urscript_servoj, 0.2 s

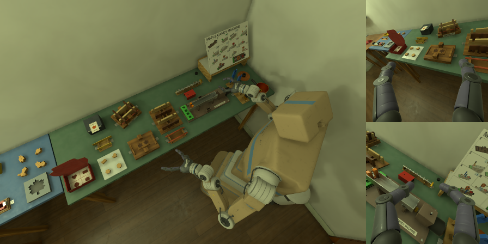R joints -3 14 3 133 -3 -63 89, 477 -340 241, 93 -10 -37, 1 -96 27, 51, tips 0 -34 146, 0 33 146. L joints -1 31 -12 133 13 -63 96, 479 339 241, 92 10 -37, -1 -96 -28, 126, tips 0 75 146, 0 -74 147. Torso joints 621. Base. Camera 272 540 1303, 24 -38 -89, -84 -54 1
servoj([-0.0461, 0.2360, 0.0442, 2.3254, -0.0483, -1.0922, 1.5615]) # right
rq_move(152) # right
set_thumb([0.000, -0.034, 0.146]) # right
set_index([0.000, 0.033, 0.146]) # right
servoj([-0.0142, 0.5360, -0.2095, 2.3167, 0.2222, -1.0956, 1.6842]) # left
rq_move(0) # left
set_thumb([0.000, 0.075, 0.146]) # left
set_index([0.000, -0.074, 0.147]) # left
set_torso([0.621])
set_base([0.000, 0.000, 0.0000])

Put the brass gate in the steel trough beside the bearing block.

servoj([-0.0452, 0.2356, 0.0441, 2.3247, -0.0471, -1.0928, 1.5603]) # right
servoj([-0.0143, 0.5366, -0.2093, 2.3164, 0.2202, -1.0951, 1.6865]) # left
set_base([0.004, 0.016, -0.1067])
